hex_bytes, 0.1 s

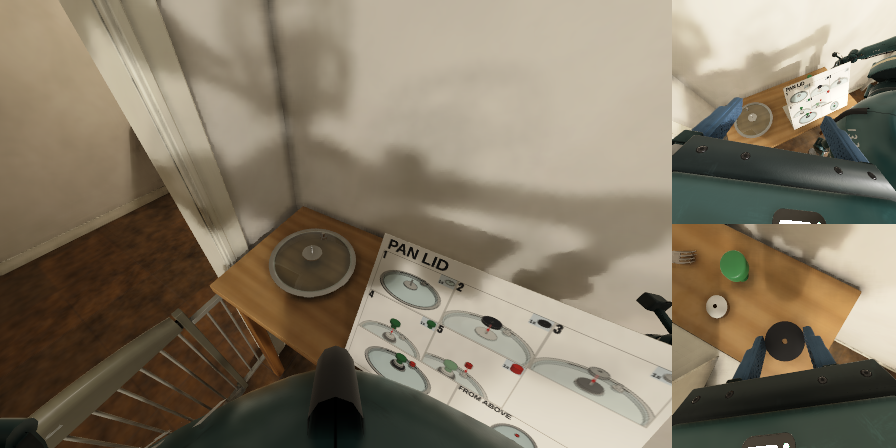R 523 518 189, -6 89 45, 99 0 15, 52. L -148 -15 132, 67 58 47, 42 23 -88, 110. Base. Head 0 42. Camera 1431, 0 67 74, 100 0 0

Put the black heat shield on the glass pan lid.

8FF79D7B68037D97E6954800800800800800800000800800800800800
